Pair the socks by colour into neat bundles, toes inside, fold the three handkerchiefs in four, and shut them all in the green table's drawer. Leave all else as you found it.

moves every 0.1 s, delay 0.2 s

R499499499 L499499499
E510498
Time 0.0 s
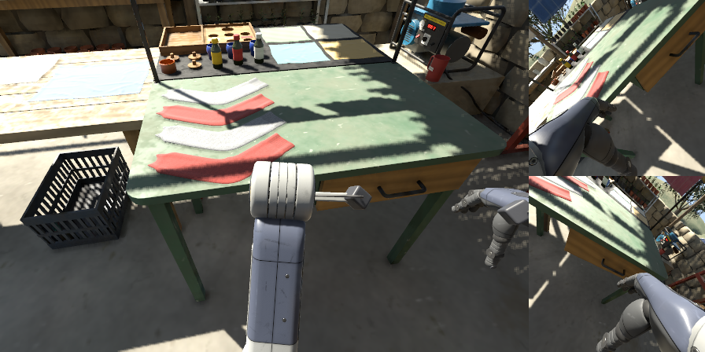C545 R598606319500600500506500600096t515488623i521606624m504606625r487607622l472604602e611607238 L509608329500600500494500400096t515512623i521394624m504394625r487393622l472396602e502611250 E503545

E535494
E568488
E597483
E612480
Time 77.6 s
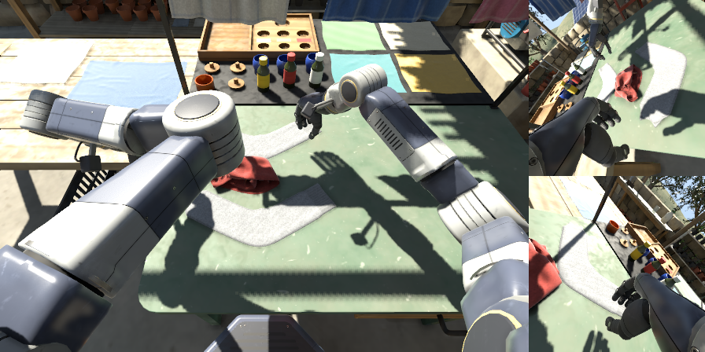C555 R528630381500600500449500586031t515524625i521569626m504570625r488570621l473572609e587597297 L435627345500600500414500450042t515482624i521425625m504425625r488424622l472422609e479564311 E500555

R500500503t500499500i500501500m500501500r500501500l500501500 L504500507500496500500t500495500i500504500m500504500r500504500l500505500
R500500507 L508500515500492500500i500503500m500501500r500505500
R500500509 L511500521500490500500t501484497i500508499m500504499
R501501511 L513499524500489500500t500497500i500502500m500501500
R501502512 L514499527500487500500t501489497i500507498m500505499e509495495
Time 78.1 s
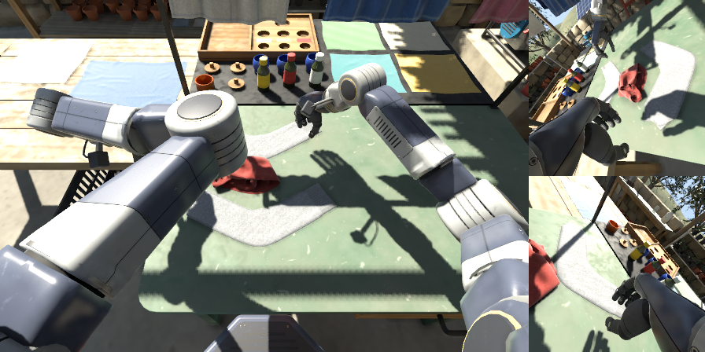C555 R528630383500600500449500586032t515523625i521570626m504571625r488571621l473573609e585596299 L438628350500600500418500443035t515478624i521428625m504427625r488428622l472427609e482563310 E500555

R501503513 L515500530500486500500t499506501i500498500m500501500e509495495
R501503514 L516501532501487500500e507496496
R501504514 L517502533501487501500m500499501e507498496
R501504515 L517502534501487501500t500503501
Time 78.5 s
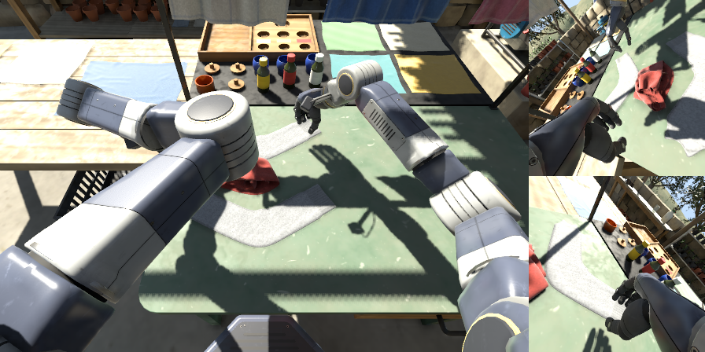C555 R529632389500600500449500586033t515523625i521570626m504571625r488571621l473573609e582594302 L444628363501600499431500428025t515471623i521432624m504430625r488429622l472427609e486561308 E500555

R501504514 L518503533501488500500
R501504513 L516505532501489500500
R501505512 L515510530501490500500
R501505511 L514513528500491500500e494508503
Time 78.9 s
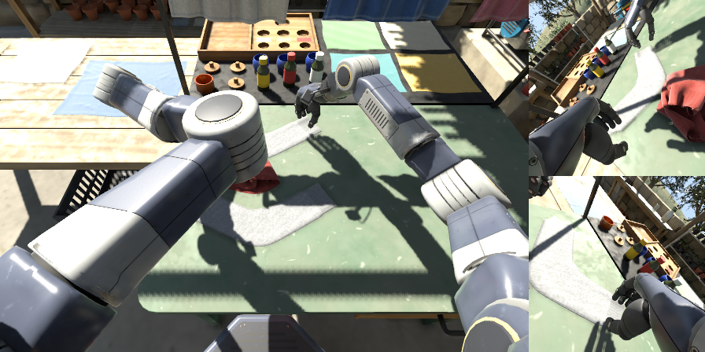C555 R529633396500600500449500586033t515523625i521570626m504571625r488571621l473573609e578591306 L452629378500600500445500416032t515477624i521430625m504429626r488429622l472427609e487562306 E500555

R501505510501501500500 L512514526500492500500e491508505
R500505508 L510513521501494500500e491510505
R500504506 L508511515501496500500
R500501502 L503505508
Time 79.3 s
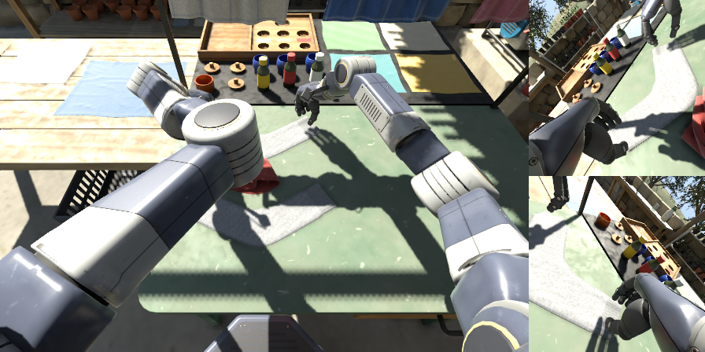C555 R530636401500600500450500586033t515523625i521570626m504571625r488571621l473573609e575590307 L457634390500600499456499410032t515477624i521429625m504429626r488429622l472427609e485565307 E500555

L500501502501499501500
hold
L500500498
hold
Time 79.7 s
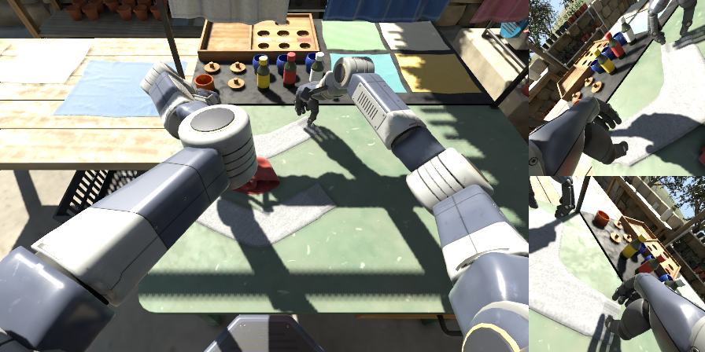C555 R530637402500600500450500587033t515523625i521570626m504571625r488571621l473573609e573590308 L460637395500600500460500409032t515477624i521429625m504429626r488429622l472427609e484567308 E500555

hold
Le498507500
Le499518497
Le497526497
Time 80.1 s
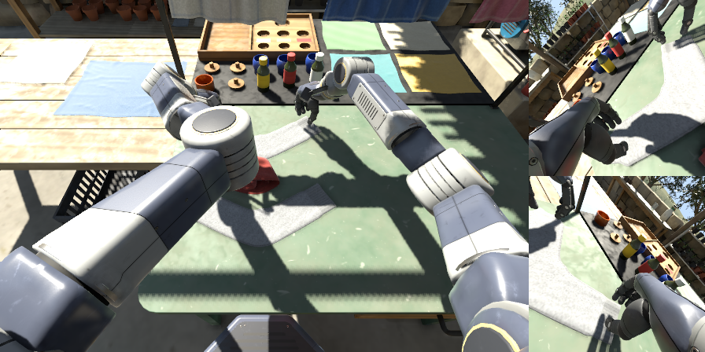C555 R530638402500600500450500587033t515523625i521570626m504571625r488571621l473573609e573590308 L460637395500600500460500409032t515477624i521429625m504429626r488429622l472427609e484568308 E500555

Le495529496
Le493529495
Le491528495
Le489526496
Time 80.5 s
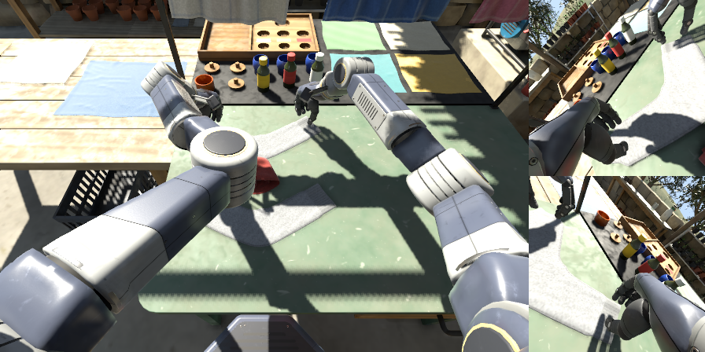C555 R530638402500600500450500587033t515523625i521570626m504571625r488571621l473573609e573590308 L460637395499600500459500409032t515477624i521429625m504429626r488429622l472427609e484580305 E500555

Le487525496
L499499499e484524496
Le483522497
Le482520497
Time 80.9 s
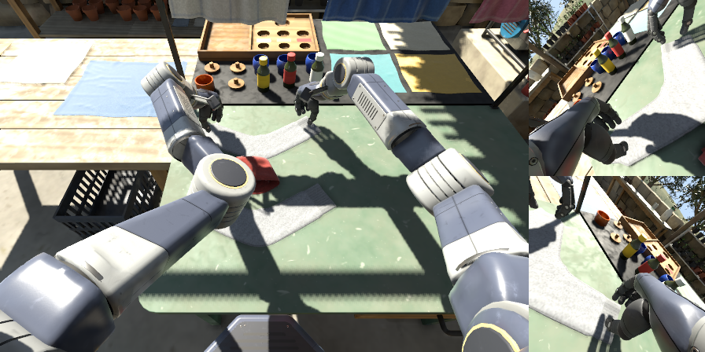C555 R530638402500600500450500587033t515523625i521570626m504571625r488571621l473573609e573590308 L460637395499600500459500409032t515477624i521429625m504429626r488429622l472427609e479592302 E500555

Le481519497
Le479517498
Le479515498
Le478513498
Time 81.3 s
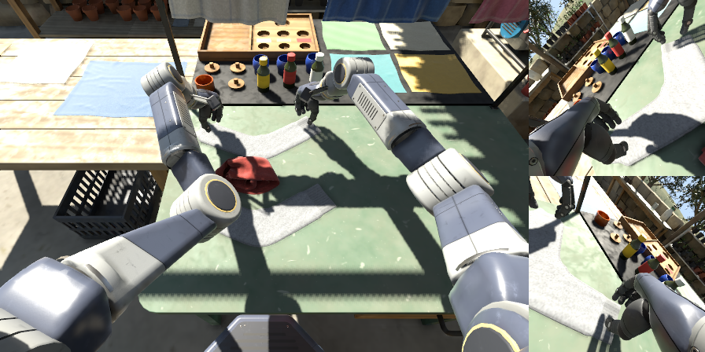C555 R530638402500600500450500587033t515523625i521570626m504571625r488571621l473573609e573590308 L460637395499600500459500409032t515477624i521429625m504429626r488429622l472427609e471601300 E500555

Le477512499
Le477510499
Le477508499
Le477506500
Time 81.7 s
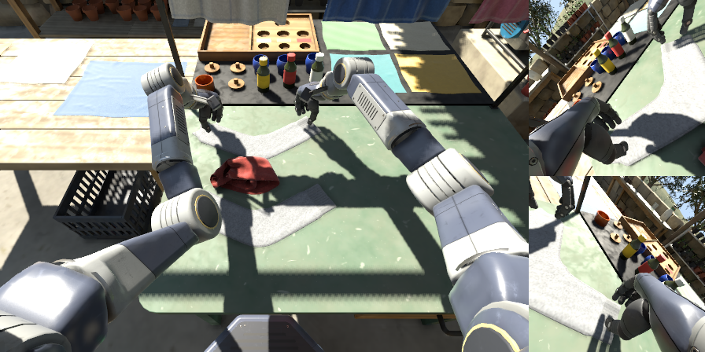C555 R530638402500600500450500587033t515523625i521570626m504571625r488571621l473573609e573590308 L460637395499600500459500409032t515477624i521429625m504429626r488429622l472427609e462606299 E500555

Le478505500
hold
hold
hold
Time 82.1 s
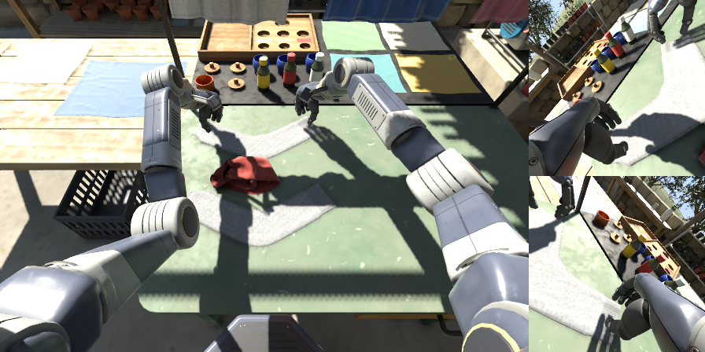C555 R530638402500600500450500587033t515523625i521570626m504571625r488571621l473573609e573590308 L460637395499600500459500409032t515477624i521429625m504429626r488429622l472427609e454609298 E500555

hold
L500497500e495499502
L500495502501500500500e492498503
L501492504502500500500e490497503
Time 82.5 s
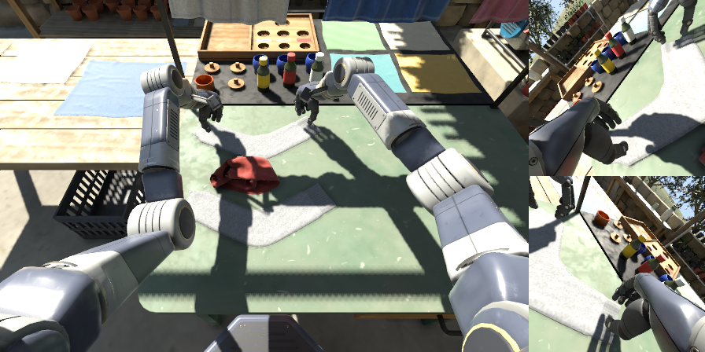C555 R530638402500600500450500587033t515523625i521570626m504571625r488571621l473573609e573590308 L460637395500600500459500409032t515477624i521429625m504429626r488429622l472427609e454609298 E500555

L502489505503500500500e488497503
L502488505504500499500e485497504
L503488505504501499500e483496504
L503490505503501500500e481495504
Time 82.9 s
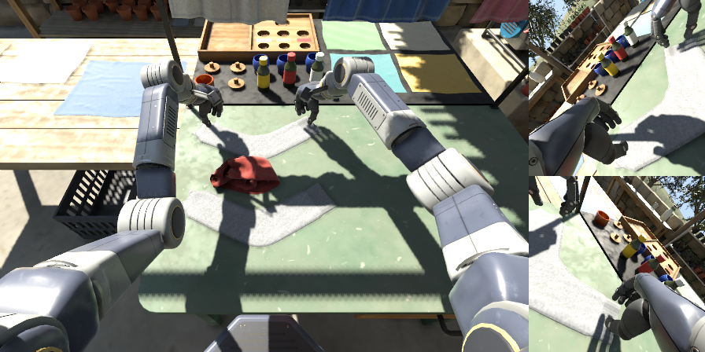C555 R530637402500600500450500587033t515523625i521570626m504571625r488571621l473573609e573590308 L460634397500600504459503409032t515477624i521429625m504429626r488429622l472427609e449608299 E500555

L504493503502500500500e479494504
L504497501e477494502
L502500499501501500500e477494501
L501505496500501500500e477494501
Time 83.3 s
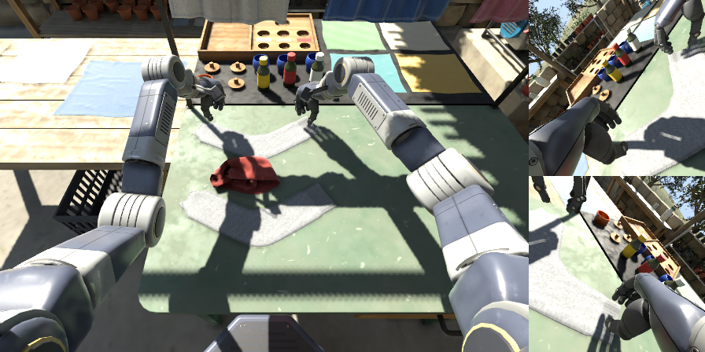C555 R530637402500600500450500587033t515523625i521570626m504571625r488571621l473573609e573590308 L462630400500600508459507409032t515477624i521429625m504429626r488429622l472427609e441607300 E500555

L500508494498500499500e478494500
L498511492497500499500e480494500
L497513492497500500500e482494499
L497513492497499500500e484494499
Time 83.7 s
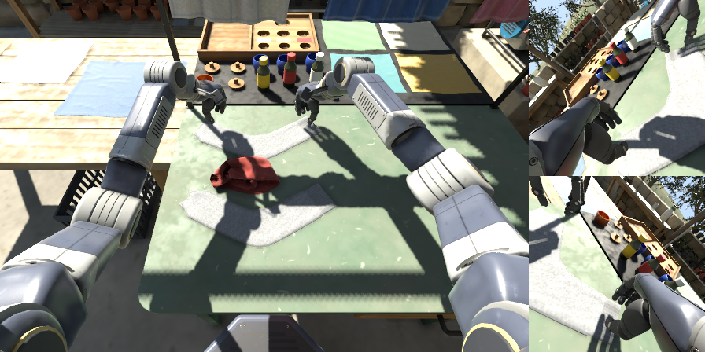C555 R530637402500600500450500587033t515523625i521570626m504571625r488571621l473573609e574590308 L462634398500600505458505409032t515477624i521429625m504429626r488429622l472427609e428604300 E500555

L497512492497499500500e487494499
L497509493497499500500e491496499
L497506495e495497500
L499503497e498498500
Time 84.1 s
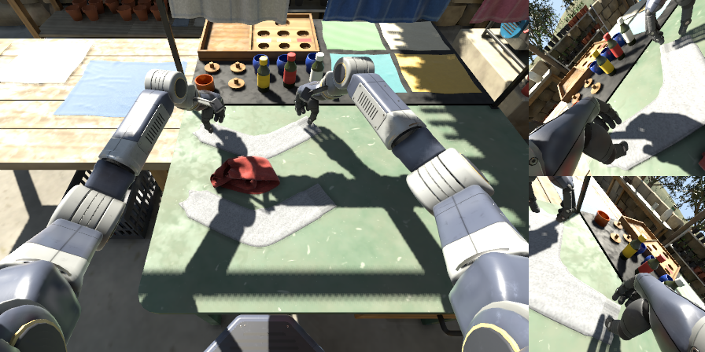C555 R530637402500600500450500587033t515523625i521570626m504571625r488571621l473573609e574590308 L461639395500600501459501409032t515477624i521429625m504429626r488429622l472427609e422603299 E500555

L500500498
hold
hold
R500502498 L500501499
R500505498 L501503499
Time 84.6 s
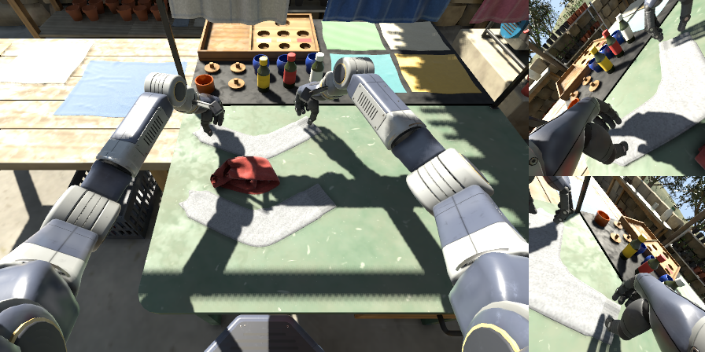C555 R530638402500600500450500587033t515523625i521570626m504571625r488571621l473573609e573590308 L461641394500600500460500409032t515477624i521429625m504429626r488429622l472427609e421602299 E500555

R499507498 L501505498
R499509497 L500506498
R499510497 L500506499500500499500
R500510497 L500506499
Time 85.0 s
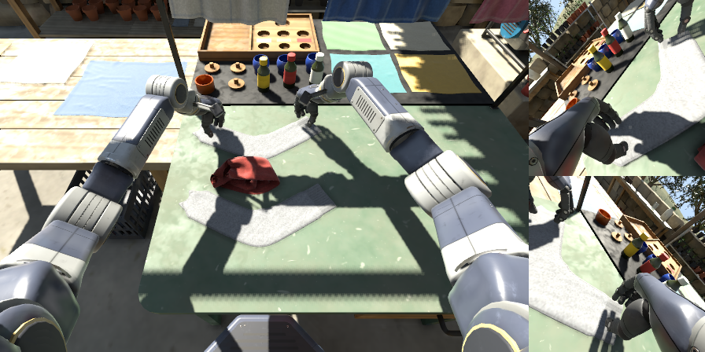C555 R530641402500600500450500587033t515523625i521570626m504571625r488571621l473573609e573591308 L461643394500600500460500409032t515477624i521429625m504429626r488429622l472427609e422603298 E500555

R499509497 L500506499500500500500
R499509497 L500506499
R499508497 L501505498
R500506497 L501504498
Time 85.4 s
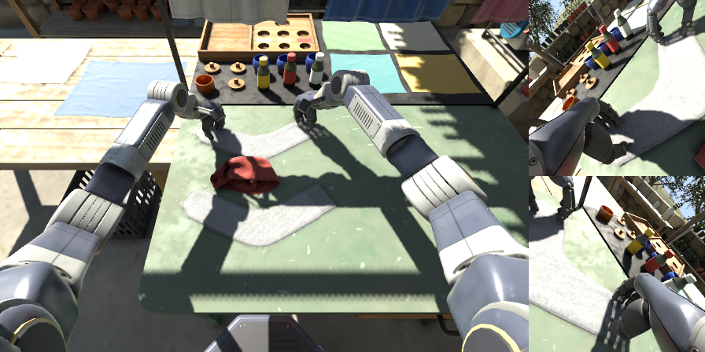C555 R529646401500600500450500587033t515523625i521570626m504571625r488571621l473573609e572593307 L461646394500600500460500409032t515477624i521429625m504429626r488429622l472427609e422604298 E500555

hold
L500502499499500500500
Li500500501
Ri501500499m500499500
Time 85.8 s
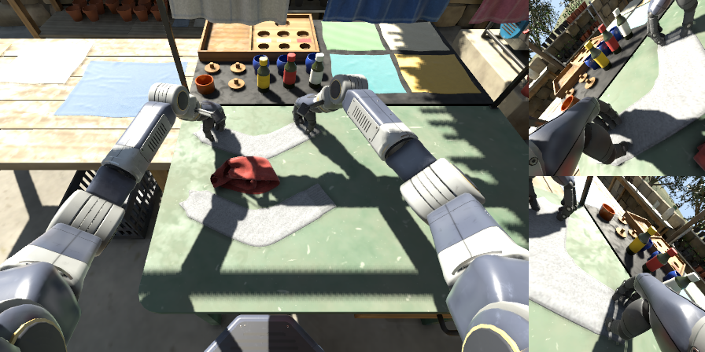C555 R529647401500600501450499587032t515524624i521571626m504571625r488571621l473573609e572594307 L461647394500600500460500409032t515476624i521429625m504430625r488429622l472427609e422605298 E500555

hold
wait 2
Rt500504500i500498500m500496500r500497500l500496500 Lt501496500i500505500m500504500r500504500l500504500
Rt500505500i500497501m500495500r500496500l500495500 Lt500495500i500506500m500505500r500505500l500505500
Rm500495500 Lt500495500i500507500m500505500r500505500l500505500
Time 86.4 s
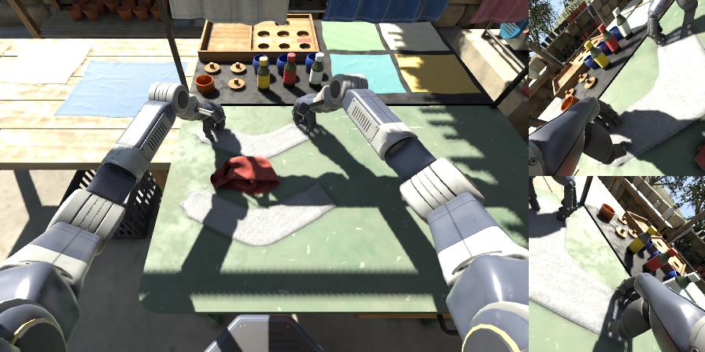C555 R529647401500600500450500587031t515524624i521570625m504569625r488570621l473572609e572594307 L461646394501600500460500409031t515476624i521431626m504430625r488430622l472428609e423604298 E500555

Rt500505500i500496500m500495500r500496500l500495500 L500503498t500495500i500507500m500505500r500505500l500505500
Rt500505500i500494500m500495500r500496500l500495500 Lt500495500i500507500m500505500r500505500l500505500
Rm500495500r500496500 Li500507499m500505500r500505500l500505500
Rt500505500i500495500m500495500r500496500l500496500 Lt500495500i500507499m500505500r500505500l500505500
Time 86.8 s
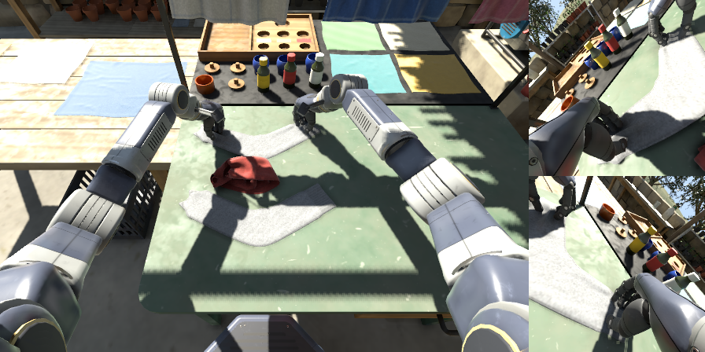C555 R529647401500600500450500587021t515529625i521565625m504563625r488565621l473566609e572594307 L461646394501600500460500409017t515470624i521439626m504437625r488437622l472435609e423604298 E500555

Rt500505500i500494500m500495500r500496500l500496500 Lt500495500i500506500m500505500r500505500l500505500
Rt500505500i500494500m500495500r500496500l500496500 Lt500495500i500505500m500505500r500505500l500505500
Rt500506500i500494500m500495500r500496500l500496500 Lt500495500i500505500m500505500r500505500l500505500
Rt500506500i500494500m500495500r500496500l500496500 Lt500495500i500506499m500505500r500505500l501505500
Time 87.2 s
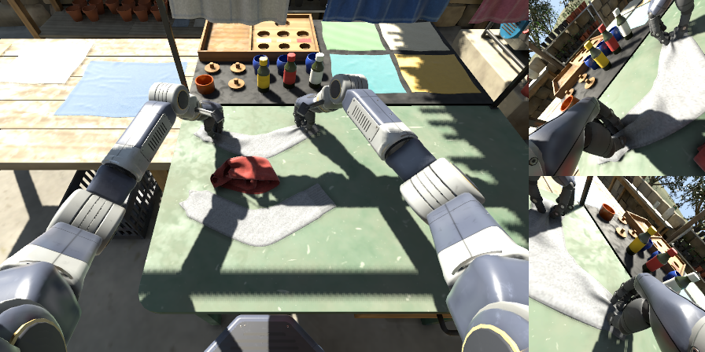C555 R529647401500600500450500587010t515533625i521559626m504557625r488560621l472561609e572594307 L461646394501600500460500409006t515465625i521446626m504443625r488443622l472441609e423604298 E500555

Rt501507500i500494500m500495500r500496500l500496500 Lt500494500i500506499m500505500r500505500l501505500
Rt501507499i500493499m500495500r500496500l500496500 Lt500493499m500505500r500505500l500505500
Rt501509499i500493499m500495500r500496500l500496500 Lt500495499m500505500r500506500l500505500
Rt501510497i499495498m500498499r500493500l500493500 Lt500494498m500501499l500504500
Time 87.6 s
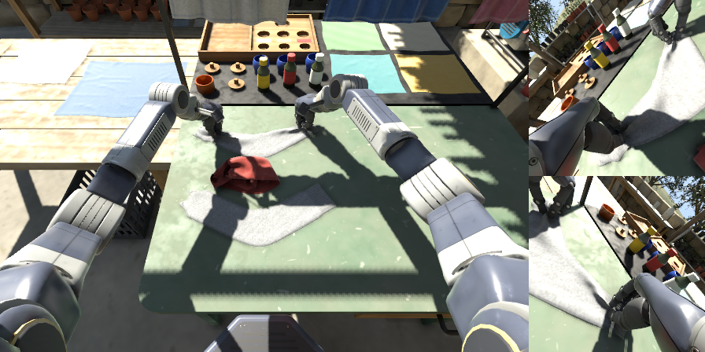C555 R529647401500600500450499587001t514537626i522554626m504552626r488556621l472556609e572594307 L461646394500600500460500409000t515463626i521448626m504448626r488448622l473446609e423604299 E500555

Rt503524491i498488495m500494496r500493500 Lt502481493i499511496m500504497
Rt504537482i497482491m501490494 Lt503468486i498517492m501507495
Rt506542479i498480490m501488494 Lt505460480i497522490m501510495
hold
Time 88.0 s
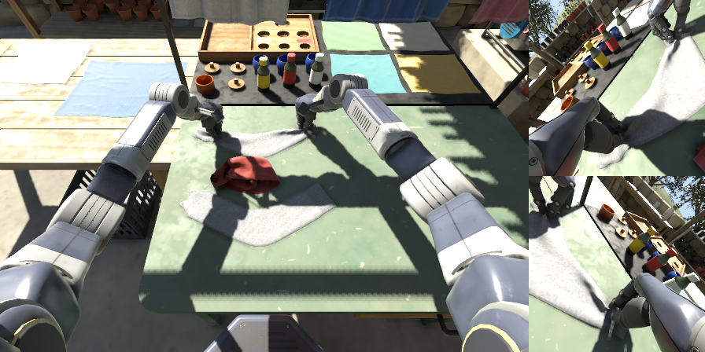C555 R529647401500600501450499587000t514537626i521550625m504551626r488548621l472550609e572594307 L461646394500600500459500409000t515463625i522449626m504449625r488453622l472451609e423604299 E500555

hold
Rt507539480i498481491
hold
hold
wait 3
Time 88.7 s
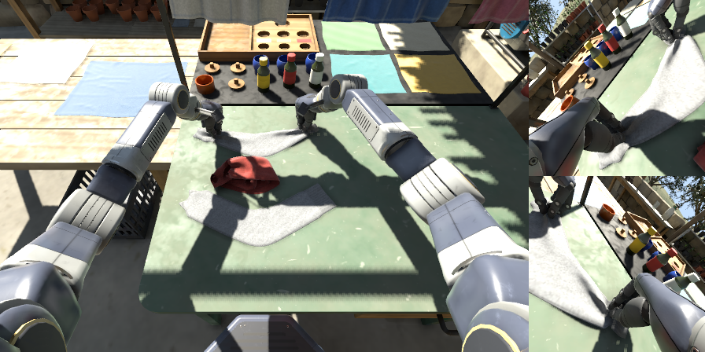C555 R529647401500600500450499587000t512540625i521549625m503552626r488547621l472549609e572594307 L461646394500600500459500409000t515462625i521448626m504449625r488453622l472451609e423604299 E500555

R501497499e502495502 L500497499
R501491499 L500491499
R500485499 L499485499
R500481498 L499480498
R500477497t507527484 L500477498
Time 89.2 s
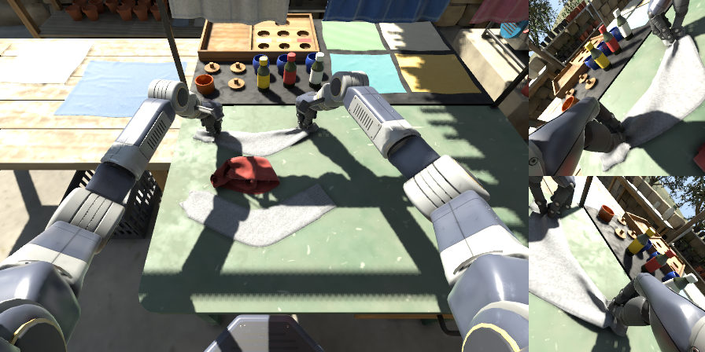C555 R529643401500600500450500587000t512550622i521548625m503550626r488547621l472549609e574592307 L461643394500600499460499409000t515462625i521448626m504449625r488453622l472451609e422603298 E500555

R500476497 L501476498
R500475496 L500476497
R501474495t503496501i500501500m501499499r500504500l500502500 L500475496
R501474493l500504500 L500474495
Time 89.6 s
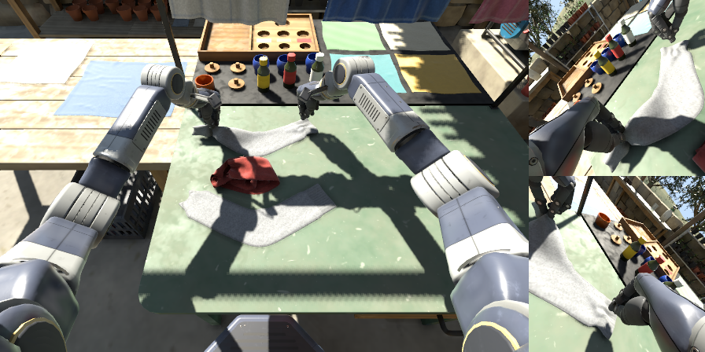C555 R529633400500600500450500587000t512550622i521548625m503550626r488547621l472549609e576589308 L461633393500600500460500409000t515462625i521448626m504449625r488453622l472451609e421601300 E500555

R500474492t504501500i500498499m501498498 L500473495
R500475491t505517493i499489495m501493496 L501475494e495490505
R500476490t504514494i499491496m501495497e507490502 L501477492e494491504
R500478489t503503498i500496499m501497499 L500478489
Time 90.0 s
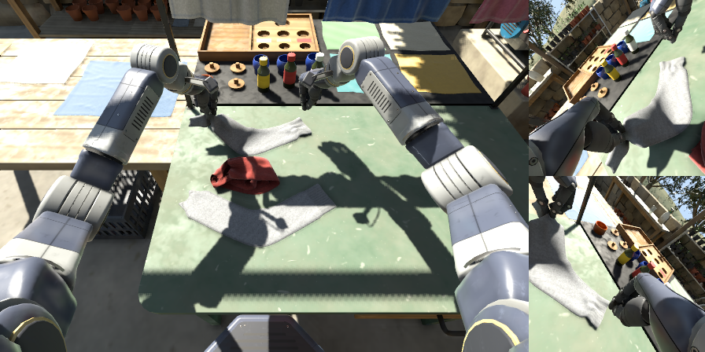C555 R529622397500600500450500587000t512550622i522550625m503551626r488551621l472553609e579587308 L461622391500600500460500408000t515462625i521448626m504449625r488453622l472451609e419597302 E500555

R501480487t501496501i500501501m500499500 L500479488
R501482486t501495501i500501501m500499500 L500481487
R501484487t500494501i500502501 L501484487
R500487488m500501500 L501487488
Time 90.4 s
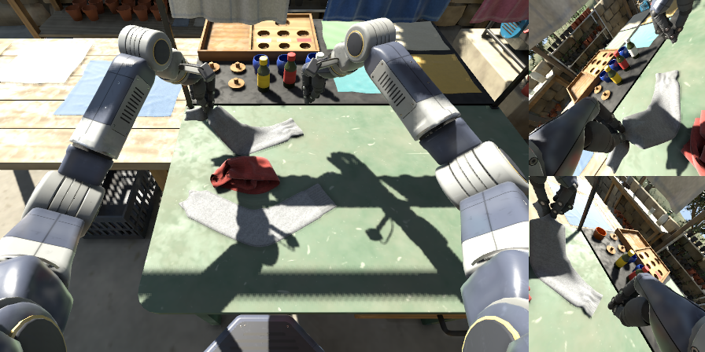C555 R530613392500600501450500587000t513548622i522550626m503551626r488551621l472553609e584584307 L461613387500600500460500408000t515462625i521448626m504449625r488453622l472451609e416595302 E500555

R500490490t500497500i501501500m500500499 L500489490
R501494494m500501500 L499494494
R500498497
Rt500498500
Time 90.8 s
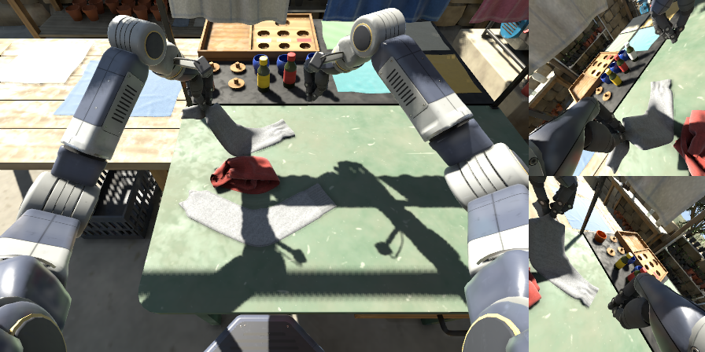C555 R530609389500600501450499587000t512547621i523549625m503551626r488551621l472553609e585584306 L461608383500600500460500408000t515462625i521448626m504449625r488453622l472451609e415595301 E500555

Ri501503501
hold
hold
Ri501503501 L501499499
Rt500498500
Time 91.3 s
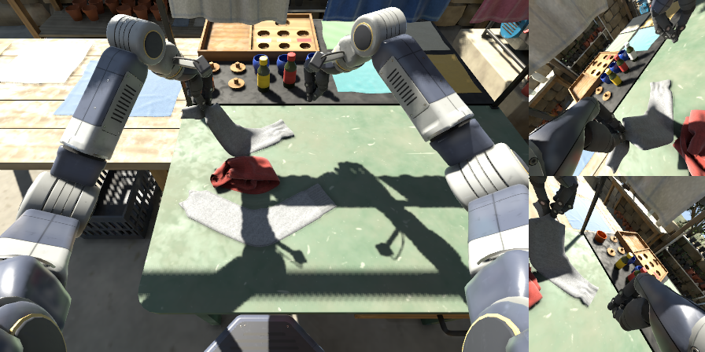C555 R530609388500600500450500587000t512546621i523548625m503552626r488551621l472553609e586584306 L461609383500600499460500409000t515462625i521448626m504449625r488453622l472451609e415595301 E500555

Rm499500500 L501499499
hold
hold
hold
R496502500t499497501i500503501m500502500r500502501l500502501
